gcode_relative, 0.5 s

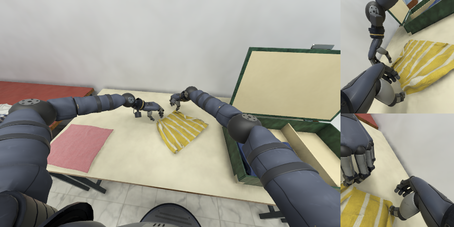R 724 86 61, 8 7 -99, 73 68 11, 39, tips 15 20 124, 21 74 126, 4 74 125, -13 75 122, -27 76 110. L 604 182 60, 9 -14 -99, -56 81 -17, 38, tips 15 -20 124, 21 -73 126, 4 -73 125, -13 -74 122, -27 -75 109. Base. Head 10 45. Camera 130 14 593, 70 12 -71, 17 -99 0

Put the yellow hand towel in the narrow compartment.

T1 G91 G1 X-2.7 Y-2.2 Z3.4 A0.3 B0.3 C-5.5 S40.4
T2 G91 G1 X0.1 Y-0.1 Z8.3 A0.0 B0.0 C0.0 S39.9
T2 M100 (thumb) -0.1 1.2 0.0
